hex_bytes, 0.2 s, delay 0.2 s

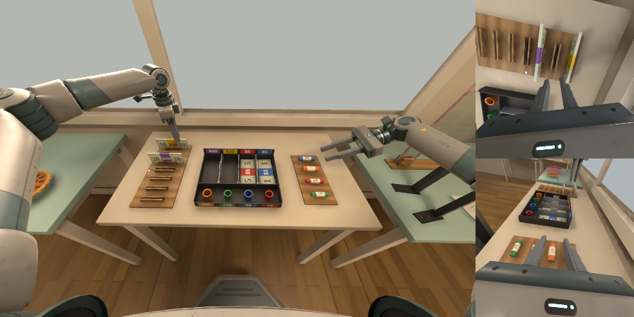R 365 465 464, -87 50 1, 1 0 100, 44. L -280 464 570, 1 100 -1, -32 1 95, 26. Base. Head 0 47. Camera 586, 0 73 68, 100 0 0

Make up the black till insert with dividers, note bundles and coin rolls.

804800802800800800A7D9458C58447FC80E944CBA800800800800800
